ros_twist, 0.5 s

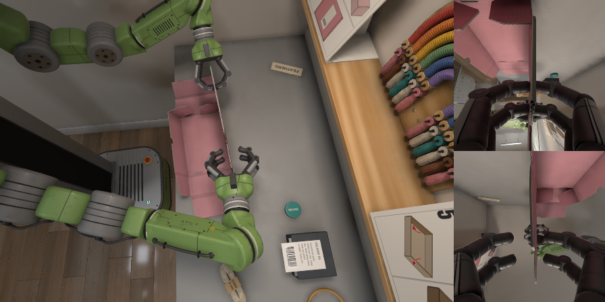R 622 -155 208, 6 94 -32, -100 4 -6, 40, tips 18 -28 131, 18 27 131, -18 28 131, -18 -28 131. L 603 69 185, 8 -76 -64, 100 5 6, 0, tips 19 9 130, 18 -5 130, -18 -5 130, -18 9 129. Base. Camera 595 -368 799, 3 35 -94, 99 -14 -2

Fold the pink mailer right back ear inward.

right_twist: {linear: {x: -0.002, y: -0.020, z: 0.006}, angular: {x: 0.00, y: 0.00, z: 0.00}}
right_gripper: {position: 0.040}
right_thumb: {thumb_x: 0.000, thumb_y: 0.000, thumb_z: 0.000}
right_index: {index_x: 0.000, index_y: 0.000, index_z: 0.000}
right_middle: {middle_x: 0.000, middle_y: 0.000, middle_z: 0.000}
right_ring: {ring_x: 0.000, ring_y: 0.000, ring_z: 0.000}
left_twist: {linear: {x: -0.010, y: 0.000, z: 0.000}, angular: {x: 0.00, y: -0.01, z: 0.00}}
left_gripper: {position: 0.000}
left_thumb: {thumb_x: 0.000, thumb_y: 0.000, thumb_z: 0.000}
left_index: {index_x: 0.000, index_y: 0.000, index_z: 0.000}
left_middle: {middle_x: 0.000, middle_y: 0.000, middle_z: 0.000}
left_ring: {ring_x: 0.000, ring_y: 0.000, ring_z: 0.000}
cmd_vel: {linear: {x: 0.000, y: 0.000}, angular: {z: 0.000}}
